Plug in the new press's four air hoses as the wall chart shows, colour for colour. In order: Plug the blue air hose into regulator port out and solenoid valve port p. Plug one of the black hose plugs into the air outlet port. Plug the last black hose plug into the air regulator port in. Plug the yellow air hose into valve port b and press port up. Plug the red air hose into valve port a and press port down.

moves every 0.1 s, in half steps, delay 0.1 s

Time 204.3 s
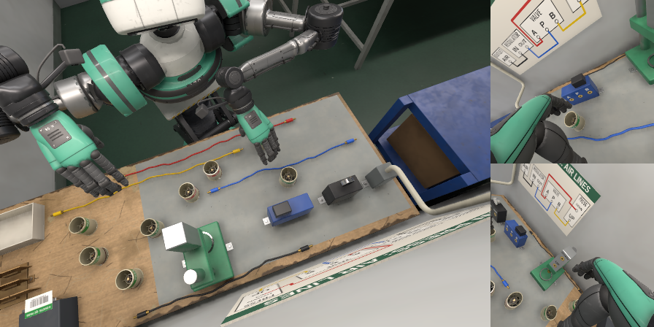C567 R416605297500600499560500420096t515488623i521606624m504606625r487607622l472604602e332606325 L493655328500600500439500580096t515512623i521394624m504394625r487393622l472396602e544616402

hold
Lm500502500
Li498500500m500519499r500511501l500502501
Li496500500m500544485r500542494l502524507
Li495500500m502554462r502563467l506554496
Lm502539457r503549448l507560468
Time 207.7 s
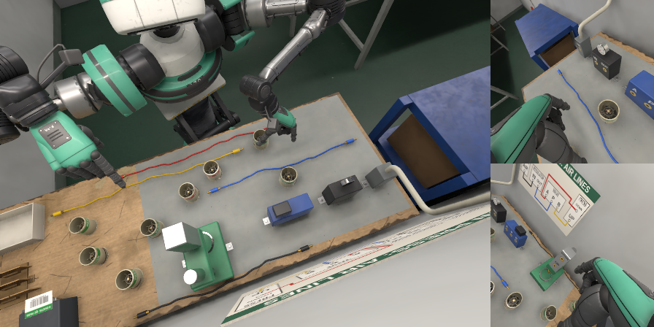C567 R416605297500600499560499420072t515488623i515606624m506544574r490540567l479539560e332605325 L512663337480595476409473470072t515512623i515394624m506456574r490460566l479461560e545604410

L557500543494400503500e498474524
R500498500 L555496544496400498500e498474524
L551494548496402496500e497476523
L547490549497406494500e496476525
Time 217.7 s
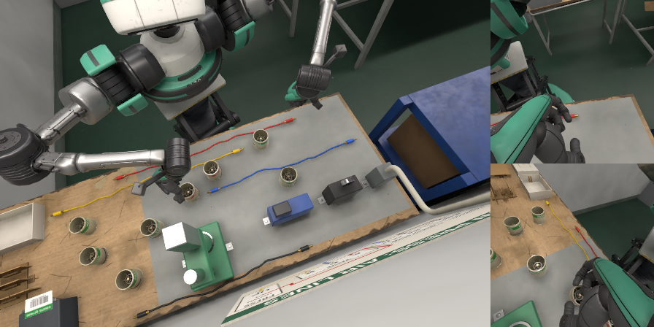C567 R431660292504590457421529554016t517525607i517567608m506544574r490540567l479539560e370599300 L539657367543590496556469423017t517477606i518433608m506456574r490460566l479461560e543590426

Rt500501500i500501500m500500501 Lt501497500
Rm500500501 Lt500498499i500504499m500500499r500500499l500500499
Rl500500501 Lt500499500i499500500m501500500r499500500l501500500
R501498501 L500500503i500499500m500500501r499500500
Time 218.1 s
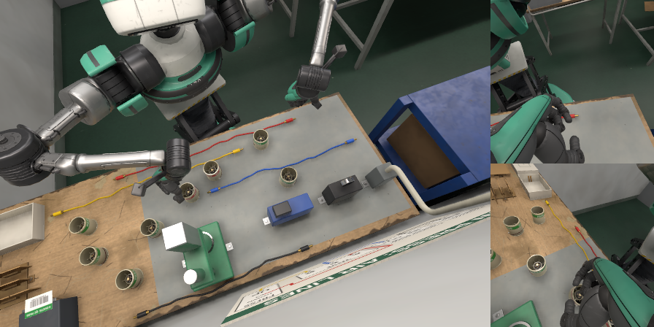C567 R431660292505590458421529554014t517527607i517567608m506544575r490540566l479539559e370600300 L539657367543590496556469423013t517473606i518434607m506456574r490460566l479461559e543590426

Lm500500501r500500501
hold
hold
B499503499
Lr500500499 B498509493
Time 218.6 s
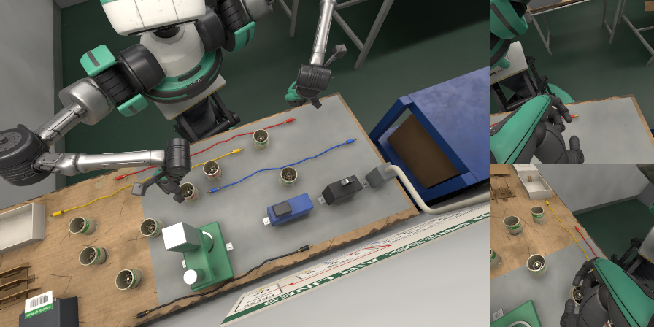C567 R431660292505591458421529554014t517527606i517567608m506544575r490540566l479539560e370599300 L539657368543590496556469423014t517473606i518433608m506456575r490460567l479461560e543590427

L500500503 B496519485
R503498506 B494529477
B492538470
B491544465
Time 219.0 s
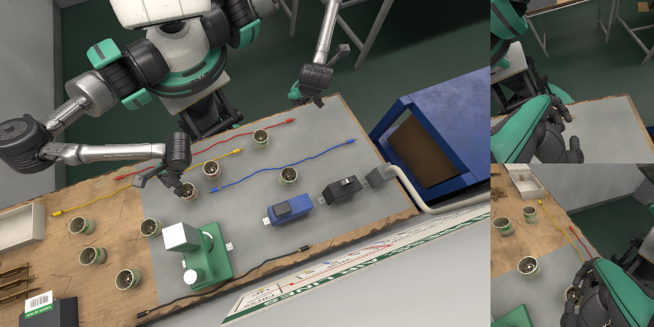C567 R431660299503591458424529558014t517527606i517567608m506544575r490540566l479539560e371600307 L542657369543590494552469420014t517473606i518433608m506456575r490460566l479461560e548590428

B490549461
B490552458
B490552457
B491551459
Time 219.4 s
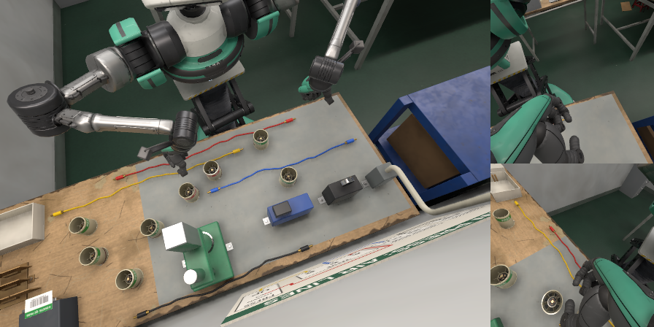C567 R433660315498591458431529566014t517527606i517567608m506544575r490540566l478539560e373600329 L551657371542590488542469415014t517473606i518433608m506456575r490460566l479461560e563590429

B491548462
B492542466
B493535472
B495526479
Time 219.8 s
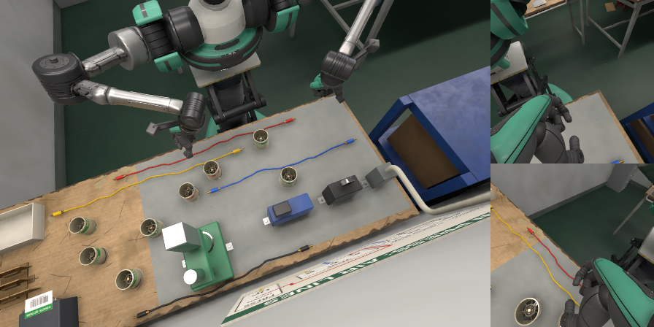C567 R436660329493590458439529573014t517527606i517567608m506544575r490540566l478539560e379600351 L560658372540590484533469411014t517473606i518433608m506456575r490460566l479461560e579590428

B496517486
hold
B505501499
B514499500
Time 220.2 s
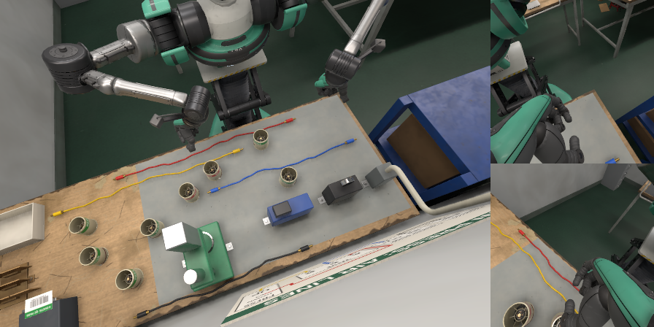C567 R437660333491590458441529575014t517527606i517567608m506544575r490540566l478539560e381600359 L563657372540590483530469410014t517473606i518433608m506456575r490460566l479461560e585590427

B522500500
B528500500
B531501500
B529501500
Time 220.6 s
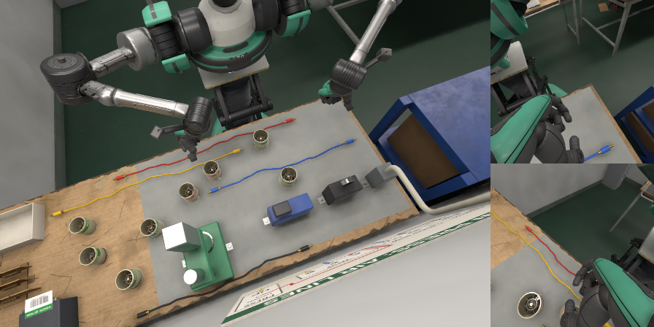C567 R440660324492590458441529575014t517527606i517567608m506544575r490540566l479539560e384600351 L565657363540590483530469410014t517473606i518433608m506456575r490460566l479461560e587590419

B523500500
B514499500
R497496506499500499500
hold
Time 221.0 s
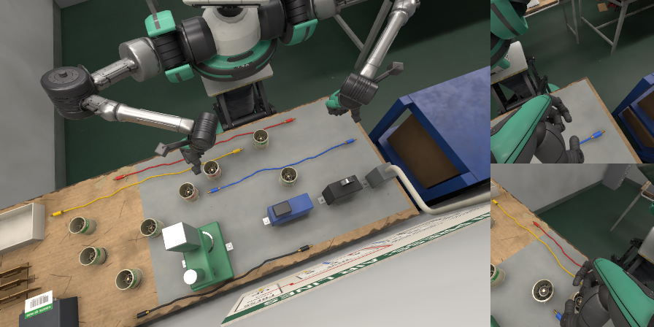C567 R443660315492591459441529576014t517527606i517567608m506544575r490540566l478539560e387600342 L568658354540590483530470410014t517473606i518433608m506456575r490460566l479461560e590590410

hold
hold
hold
hold
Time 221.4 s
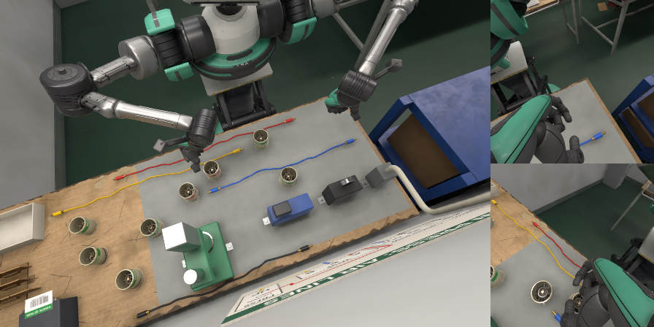C567 R443660316492590458442530575014t517527606i517567608m506544575r490540566l478539560e387600342 L568657355540590483530469410014t517473606i518433608m506456575r490460566l479461560e590590410

hold
hold
hold
R500500500
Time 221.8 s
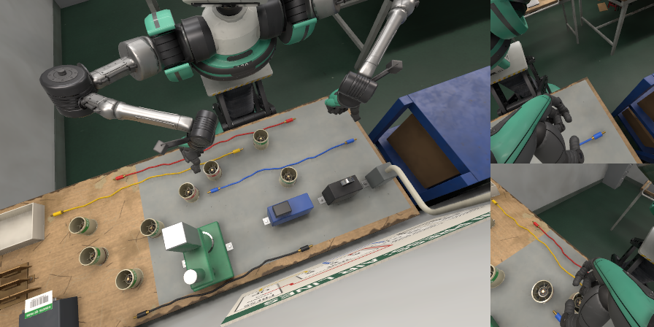C567 R443660316492590458442530575014t517527606i517567608m506544575r490540566l478539560e387600342 L568657355540590483530469410014t517473606i518433608m506456575r490460566l479461560e590590410

hold
L504514499504500502500
L510534496508500503500
L519558491515500505500
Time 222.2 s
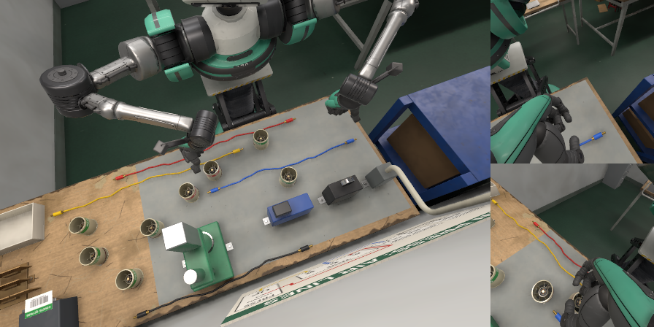C567 R443660316492590458442530575014t517527606i517567608m506544575r490540566l478539560e387600342 L569659355539591484530471409014t517473606i518433608m506456575r490460566l479461560e590591409

L526578487521500508500
L529590487524498508500
L529594487524498508500
L527590488521500508500e484544449
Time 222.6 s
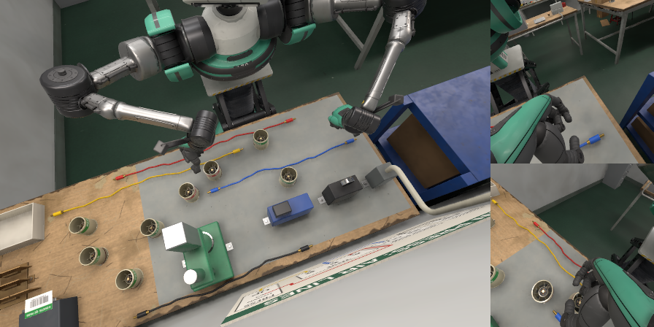C567 R443660316492590458442530575014t517527606i517567608m506544575r490540566l478539560e387600342 L574677353535594500532488406014t517473606i518433608m506456575r490460566l479461560e590598401

L526586492518500508500
L521576496511500503500
L518568502504500502500e503548489
L511552503e508542500
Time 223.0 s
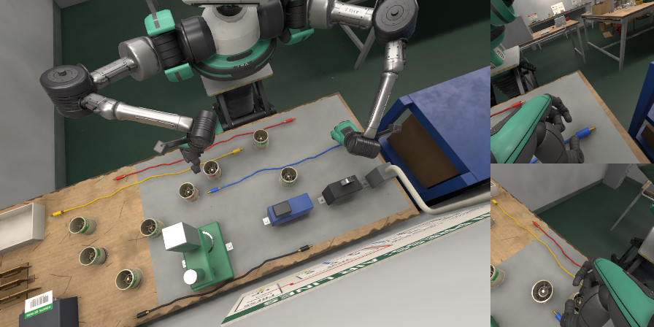C567 R443660316492590458442530575014t517527606i517567608m506544575r490540566l478539560e387600342 L579694352531594511533500406014t517473606i518433608m506456575r490460566l479461560e587608391

L506538503
L501524501
L500516500
L500508500
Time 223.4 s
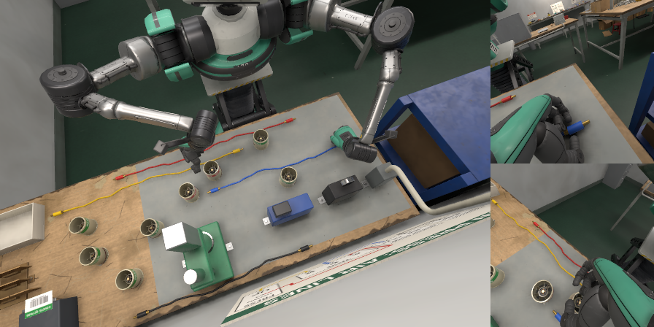C567 R443660316492590458442530575014t517527606i517567608m506544575r490540566l478539560e387599342 L580702352531595511533500406014t517473606i518433608m506456575r490460566l479461560e587615390

L499504501
L499504501
Lt500501501
Lt500500501i500501501
L500502500t500496501i500504501
L500498500
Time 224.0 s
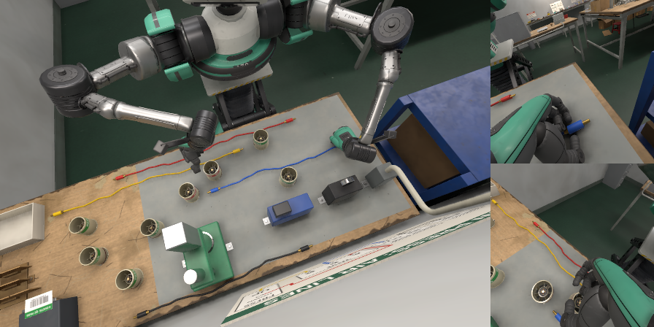C567 R443660316492590458442530575014t517527606i517567608m506544575r490540566l478539560e387599342 L580702352531595510533500405013t518473606i518433607m506456575r490460566l479461560e587615390

L500498500i500505500
Lt500497500i501505500
Li501505500
Lt500498500i501505500
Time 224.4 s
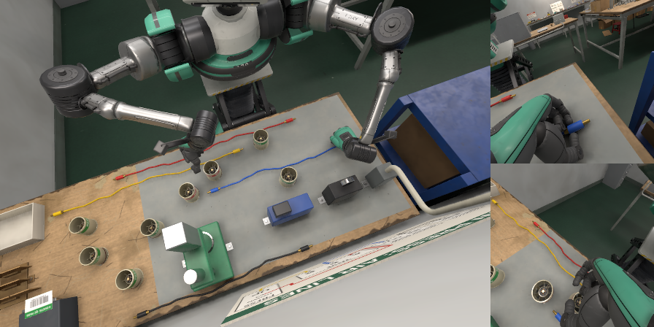C567 R443660316492590458442530575014t517527606i517567608m506544575r490540566l478539560e387600342 L580702352531595510533500405005t518468607i518439608m506456575r490460566l479461560e587615390

Lt500498500i500503500
Lt501495496i501506496m500500499r500500499l500500499
Lt502484490i503515489m500500497r500500497l500500497
Lt503476484i505522482
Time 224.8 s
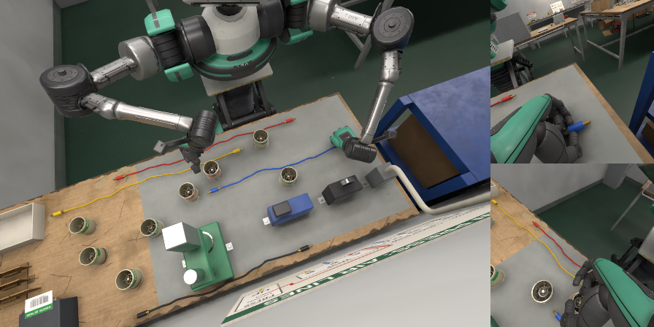C567 R443660316492590458442530575014t517527606i517567608m506544575r490540566l478539560e387599342 L580702352531595510533500406002t518466606i519442607m506456574r490460565l479461559e587615390

Li505522483m500500497r500500497l501500497
Lt503476485i505523484m500500497r500500497
Lm500500497r500500497l501499498
Lm500500497r500500497l500500498
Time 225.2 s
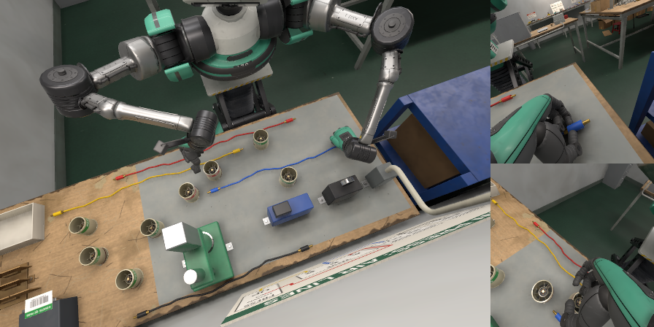C567 R443660316492590458442530575014t517527606i517567608m506544575r490540566l478539560e387599342 L580702352531595510533500405000t518465605i519443607m506456570r490460561l479461556e587615390

L500498500t503476484m500500497r500500497l500500498
L499498499
Li505524482m500500497r500499498l500499498
hold
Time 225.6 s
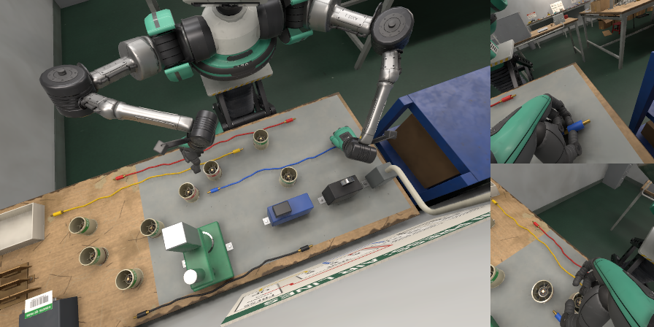C567 R443660316492590458442530575014t517527606i517567608m506544575r490540566l478539560e387599342 L580702352531595510533500405000t518465605i519443607m506456566r490460559l479460553e587615390

hold
L500492500m500499498r499499499l500499499
L500482500
L501468501499502499500
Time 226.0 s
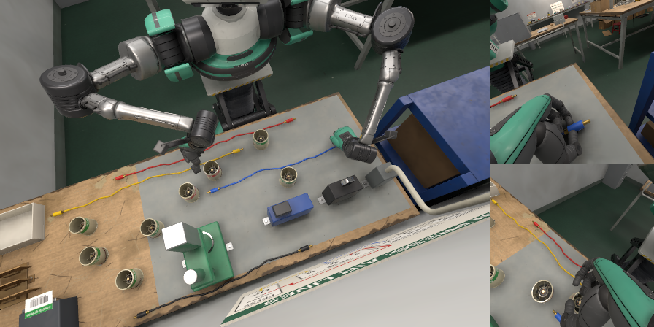C567 R443660316492590458442530575014t517527606i517567608m506544575r490540566l478539560e387599342 L580701352531595510533500405000t518465606i519443607m506456564r490459557l478459552e587615390

R501500501 L503454503496506498500r500499499
R513504502501502501500 L504438504489516497500
R530512502504506504500 L506426506482526495500
R555524503508512506500 L507420507476534495500
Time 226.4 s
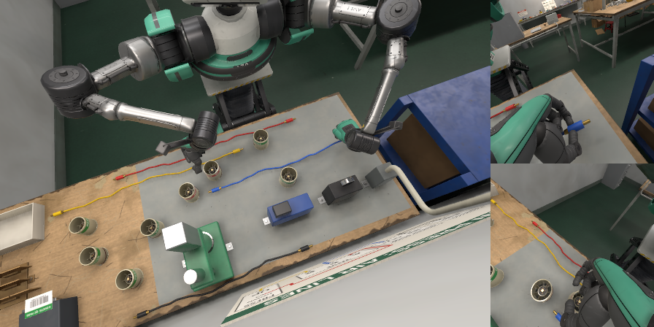C567 R445661316491591459442529576014t517527606i517567608m506544575r490540566l478539560e388599341 L580690352533594502525493403000t518465606i519443607m506455563r490458556l478459551e589609394

R575536503510516507500 L508416509475538496500
R586542504511516509500 L510414510473540498500e525460581
R589544504513516507500 L511414509472540499500e523472586
R586548504515518507500 L508414509472540502500e523486591
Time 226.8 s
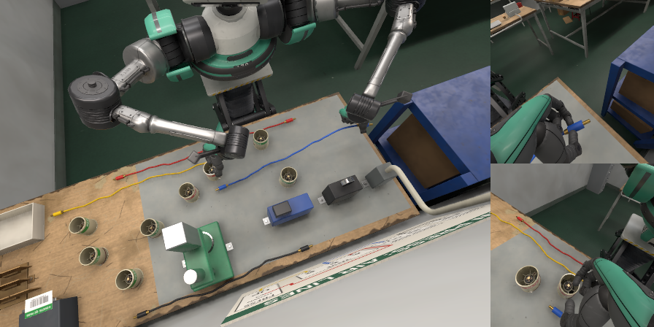C567 R460668317481593468450519584014t517527606i517567608m506544575r490540566l478539560e405600333 L582672353531591474497474404000t518465606i519443607m506455563r490458556l478459551e595600409

R579552502515518507500 L508416509472540505500
R569558500515518507500 L510418507473540506500
R559558502515518507500 L510424507476536506500
R542546501513512505500 L507442504483528505500
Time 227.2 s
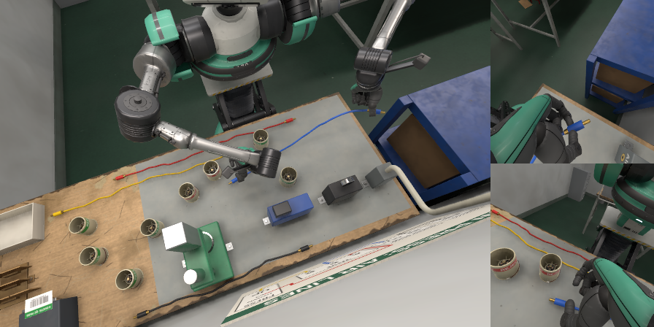C567 R476680318472594482461506592014t517527606i517567608m506544575r490540566l478539560e426608327 L584654353516584448471454416000t518465606i519443607m506455563r490458556l478459551e600600429

R527530499508508500500 L503462503490518504500
R513514499 L500482500494508503500e505518514
R503504500 L500494500
R500500500500500500500
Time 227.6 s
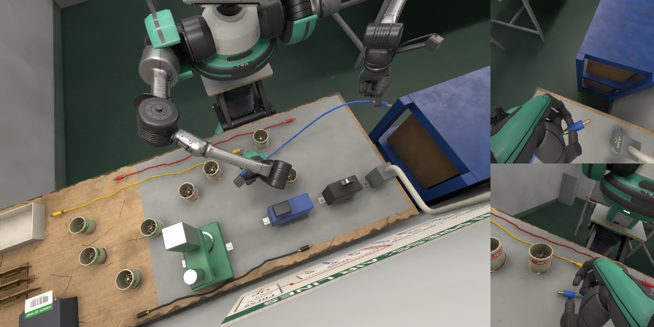C567 R481686318470595489466500594014t517527606i517567608m506544575r490540566l478539560e435615327 L584647353507580441463447424000t518465606i519443607m506455563r490458556l478459551e601605437

hold
R499500501
R499502501
R497510506500494500500
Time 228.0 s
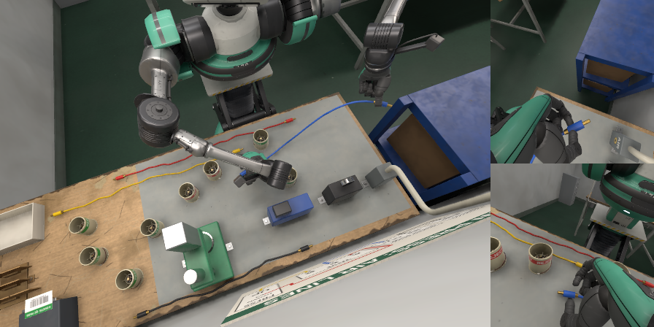C567 R481686318469595489466500594014t517527606i517567608m506544575r490540566l478539560e435615327 L584647353507580441463447424000t518465606i519443607m506455563r490458556l478459551e601606437

R498522513500486500500
R499536520500478500500
R499546525500472500500e516508502
R496548525499472499500
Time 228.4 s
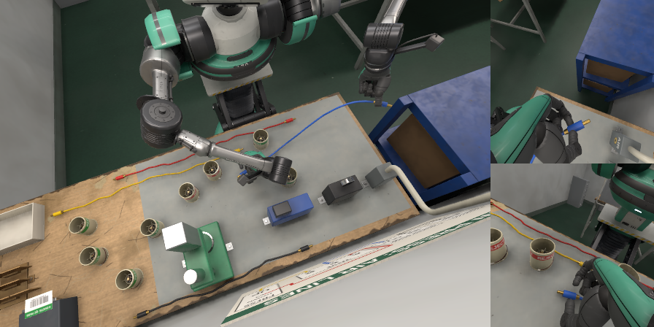C567 R481692321471595486455500589014t517527606i517567608m506544575r490540566l478539560e436616327 L584647353507580441463447424000t518465606i519443607m506455563r490458556l478459551e601606437

R498544521500478500500
R498536513500486500500
R500528506
R499518501
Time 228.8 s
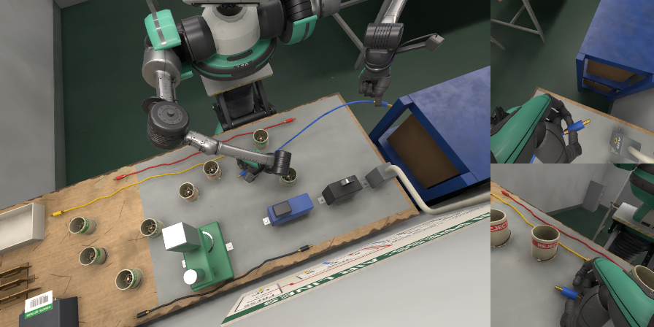C567 R481701324473594481443500582014t517527606i517567608m506544575r490540566l478539560e439619327 L584647353507580441463447424000t518465606i519443607m506455563r490458556l478459551e601606437

R500512500
hold
L499500499
hold
R497510500i499500501
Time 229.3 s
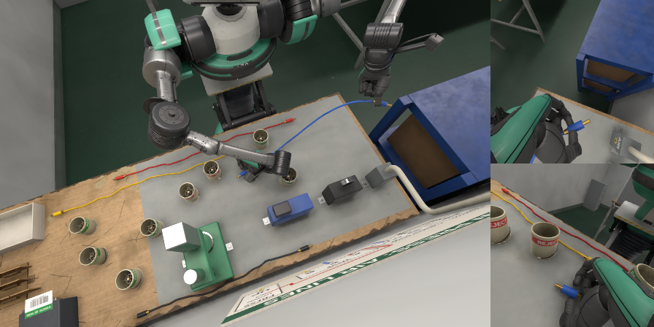C567 R481702324474594481443501582013t518527605i518567607m506544575r490540566l478539560e440620327 L584647354507580441463447424000t518465606i519443607m506455563r490458556l478459551e601605437

Rt499502501i500498501
R497504500t499504501i500496501
R497498500
R499496499t499504501i500496501
Ri501495500
Rt500502500i500495500
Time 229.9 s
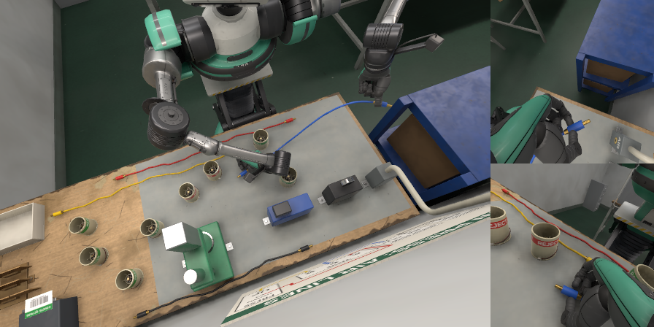C567 R481701324473595481443500582008t517530606i518563608m506544575r490540566l478539560e439619327 L584647353507580441463447424000t518465606i519443607m506455563r490458556l478459551e601606437

Rt500502500i500495500
Rt500503500i500495500
Rt501503498i501495498m500500499l500500499
Rt502514492i503487491m500500497r500500498l501501498
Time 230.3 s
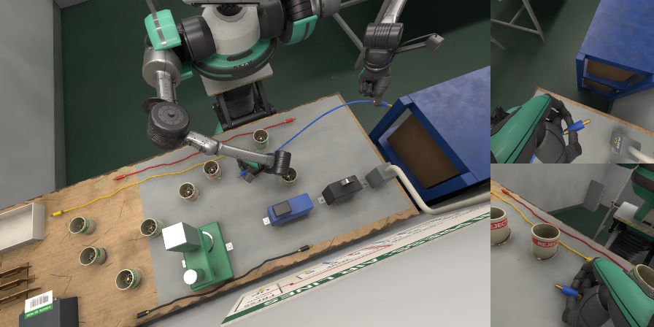C567 R481701324473595481443500582003t517533607i518558609m506544575r490540566l478539560e439619327 L584647353507580441463447424000t518465606i519443607m506455563r490458556l478459551e601605437

Rt503523485i505479483r500500497l501500497
Rt503524484i505478482m500500497r500500497l501500497
Rt504525483i506476482m500500497r500500497
Rt504525484m500500497r500500497l501500498
